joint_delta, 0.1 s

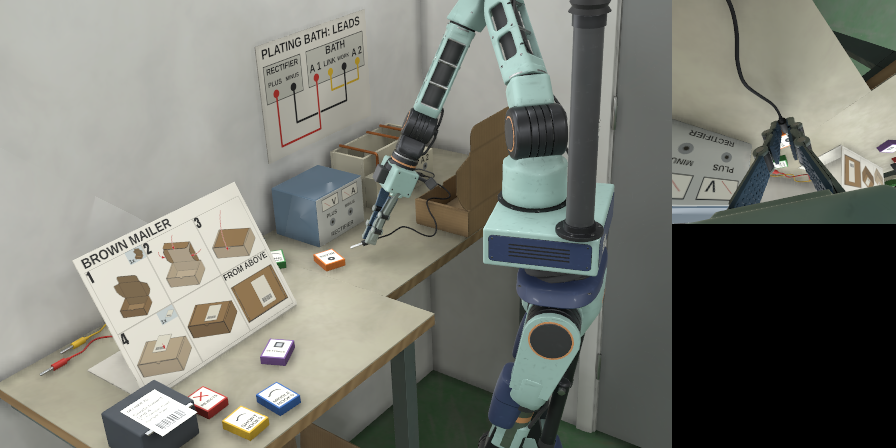R joints 65 42 44 139 41 -3 -109, 417 -48 66, 37 27 -89, -60 80 -1, 12. Torso joints 439. Base. Camera -263 1684 993, 37 -82 -43, -93 -37 -8

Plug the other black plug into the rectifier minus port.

R509499525510585441501488 B500500500
